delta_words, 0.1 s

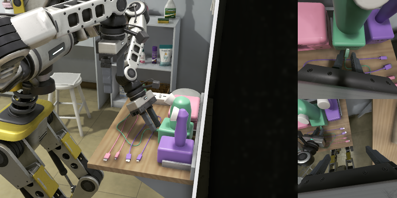R -88 332 769, 0 100 0, -18 0 -98, 110. L 35 575 919, 51 81 -28, -51 2 -86, 23. Base. Camera 1438, 1 45 89, 100 -2 0

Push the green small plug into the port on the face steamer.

R right 0 L right 2 down 5 tipaway 0 B500500500
